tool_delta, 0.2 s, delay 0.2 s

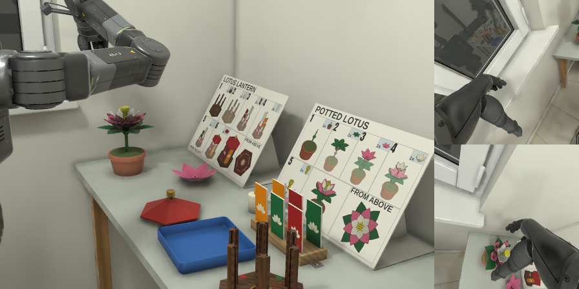R -376 243 1561, 0 100 0, 0 0 100, 96, tips 15 -11 123, 24 102 125, 6 105 125, -10 40 68, -22 39 61. L -796 235 1377, 0 100 0, 0 0 -100, 96, tips 15 12 123, 21 -106 124, 4 -106 125, -13 -107 122, -28 -104 102. Camera 591, 0 30 95, 100 0 0

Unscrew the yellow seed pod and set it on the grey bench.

R481510515500500530467t500521501i500480500m500480500r500500499l500500499 L500500500500500500500
